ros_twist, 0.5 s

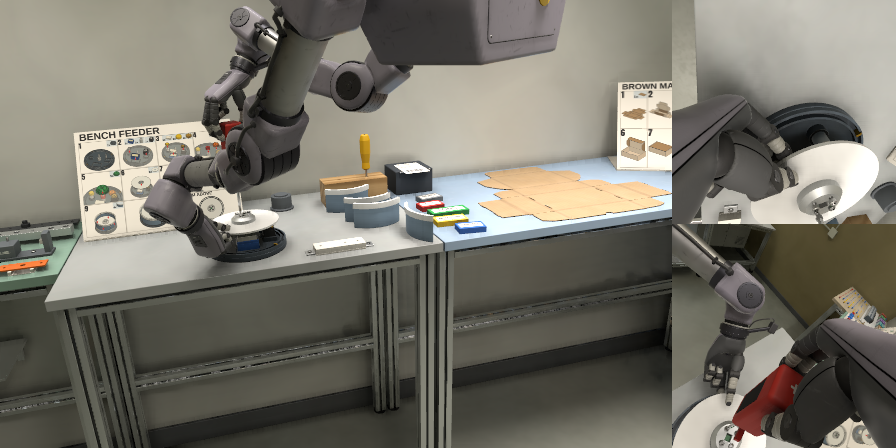R 611 -47 285, -2 -1 -100, 26 97 -1, 36, tips 15 19 124, 22 69 126, 5 69 125, -12 43 55, -28 40 51. L 603 6 66, 26 -96 -12, 3 -12 99, 0, tips 15 -40 125, 21 -54 125, 5 -53 126, -12 -43 55, -28 -40 51. Base. Camera -403 731 503, 63 -70 -34, -75 -66 -6

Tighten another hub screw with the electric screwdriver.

right_twist: {linear: {x: 0.000, y: -0.001, z: -0.019}, angular: {x: 0.00, y: 0.00, z: 0.00}}
right_gripper: {position: 0.020}
right_thumb: {thumb_x: 0.000, thumb_y: 0.000, thumb_z: 0.000}
right_index: {index_x: 0.000, index_y: 0.000, index_z: 0.000}
right_middle: {middle_x: 0.000, middle_y: 0.000, middle_z: 0.000}
right_ring: {ring_x: 0.000, ring_y: 0.000, ring_z: 0.000}
right_little: {little_x: 0.000, little_y: 0.000, little_z: 0.000}
left_twist: {linear: {x: 0.000, y: 0.000, z: 0.000}, angular: {x: 0.00, y: 0.00, z: 0.00}}
left_gripper: {position: 0.000}
left_thumb: {thumb_x: 0.000, thumb_y: 0.000, thumb_z: 0.000}
left_index: {index_x: 0.000, index_y: 0.000, index_z: 0.000}
left_middle: {middle_x: 0.000, middle_y: 0.000, middle_z: 0.000}
left_ring: {ring_x: 0.000, ring_y: 0.000, ring_z: 0.000}
left_little: {little_x: 0.000, little_y: 0.000, little_z: 0.000}
cmd_vel: {linear: {x: 0.000, y: 0.000}, angular: {z: 0.000}}
